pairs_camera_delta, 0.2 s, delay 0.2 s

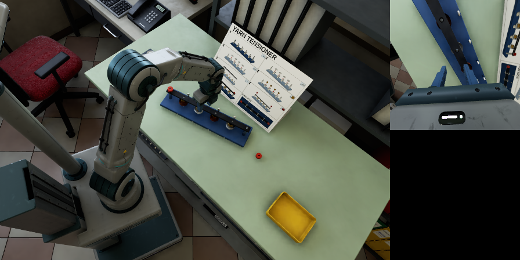R 40 -102 1084, -8 45 89, 77 -55 34, 42. Base. Camera 1040, 7 -45 -89

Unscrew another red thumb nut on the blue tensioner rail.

position x=-81 y=-59 z=+10 rotation rx=-2.7 ry=+16.4 rz=+32.2 | base forward=+0 left=+0 turn_left=+0.0
